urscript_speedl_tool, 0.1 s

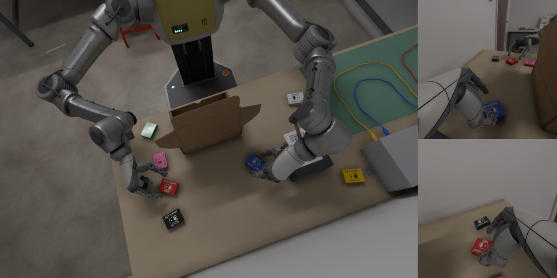R -220 721 122, 72 68 -12, -19 2 -98, 33, tips 13 16 134, 16 85 136, 7 47 80, -11 43 72. L 96 712 184, -42 86 29, 55 -1 83, 34, tips 13 -17 134, 16 -85 136, 6 -47 81, -11 -43 72. Base. Camera 765, -8 93 36, 100 9 0

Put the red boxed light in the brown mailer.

speedl(in_tool([-0.036, 0.002, 0.079, 0.00, -0.05, 0.01]), a=5) # right
rq_move(172) # right
set_thumb([-0.001, 0.011, 0.000]) # right
set_index([0.001, -0.011, 0.000]) # right
set_middle([0.000, 0.000, 0.000]) # right
set_ring([0.000, 0.000, 0.000]) # right
speedl(in_tool([-0.005, 0.001, 0.000, 0.00, 0.00, 0.00]), a=5) # left
rq_move(172) # left
set_thumb([0.000, 0.000, 0.000]) # left
set_index([0.000, 0.000, 0.000]) # left
set_middle([0.000, 0.000, 0.000]) # left
set_ring([0.000, 0.000, 0.000]) # left
set_base([0.000, 0.000, 0.00])
